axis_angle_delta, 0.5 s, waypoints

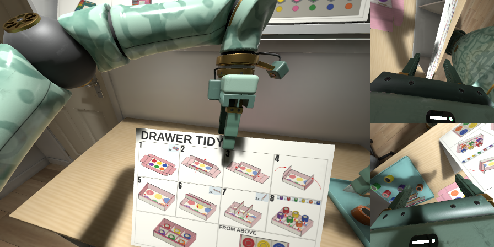R 394 -324 1021, 1 0 -100, 26 96 1, 110. L 448 -25 1067, -23 -3 -97, -97 -6 23, 60. Base. Camera 225 18 1237, 82 17 -55, 21 -98 0

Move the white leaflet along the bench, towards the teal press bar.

right position: 1.5 -5.7 0.0; rotation: -0.01 -0.01 -1.00 13.8
left position: -0.3 0.0 -1.6; rotation: -0.07 1.00 0.00 15.8
base: 0.0 0.1 0.0
